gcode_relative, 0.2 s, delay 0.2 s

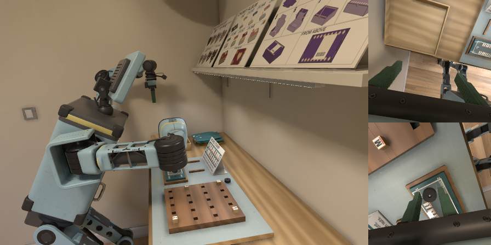R 409 -76 82, 0 0 -100, -96 27 0, 34. L 358 394 352, 0 0 -100, 0 -100 0, 110. Base. Camera 326 -1093 554, 14 96 -24, 98 -16 -8

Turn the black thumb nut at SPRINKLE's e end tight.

T1 G91 G1 X0.0 Y0.0 Z0.0 A0.0 B0.0 C0.3 S22.5
